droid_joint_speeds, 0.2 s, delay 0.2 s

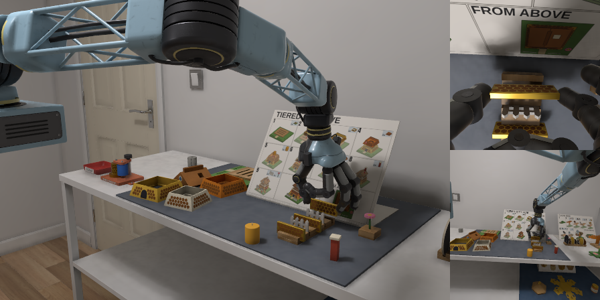R joints 75 84 70 88 94 -63 -75, 703 -438 72, 14 -3 -99, -5 -100 2, 74, tips 0 -50 176, 30 71 178, 0 48 179, -30 -25 119. Torso joints 660. Camera -246 -942 443, 73 65 -22, 66 -75 -2

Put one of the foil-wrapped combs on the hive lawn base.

[0.02, -0.22, 0.16, 0.10, 0.20, -0.20, -0.18, 0.61, 0.000, 0.000, 0.000, 0.000, 0.000, 0.000, 0.000, 0.000, 0.000, 0.000, 0.000, 0.000, 0.001]
